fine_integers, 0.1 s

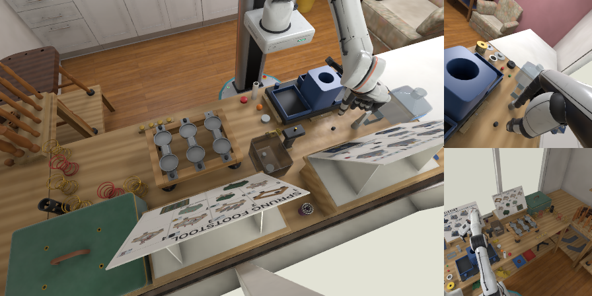R 704 -8 159, -1 4 -100, -10 99 4, 18, tips 21 41 180, 22 99 183, 9 62 99, -14 58 87, -30 57 79. Base. Camera 1019 -625 798, -44 13 -89, 33 94 -2
70354,-780,15887,1637,-31317,-633,1824,2112,4082,17988,2161,9907,18256,933,6165,9921,-1436,5840,8708,-3048,5708,7855,0,0,0

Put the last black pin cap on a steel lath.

70338,-794,15862,1637,-31316,-636,8774,2207,-980,17683,2106,14079,17882,882,6123,10367,-1446,5904,8977,-3044,5698,8174,4,10,1
